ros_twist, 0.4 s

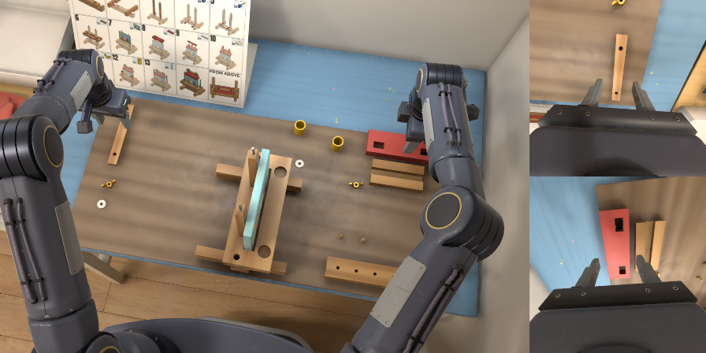R 656 -311 97, 0 0 -100, -100 -1 0, 65. L 578 356 89, 0 0 -100, 0 100 0, 52. Base. Camera 110 -91 1166, 34 7 -94, 18 -98 -1

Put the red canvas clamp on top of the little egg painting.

right_twist: {linear: {x: 0.009, y: 0.004, z: -0.126}, angular: {x: 0.00, y: 0.00, z: 0.00}}
right_gripper: {position: 0.065}
left_twist: {linear: {x: 0.000, y: 0.000, z: 0.000}, angular: {x: 0.00, y: 0.00, z: 0.00}}
left_gripper: {position: 0.052}
cmd_vel: {linear: {x: 0.000, y: 0.000}, angular: {z: 0.000}}
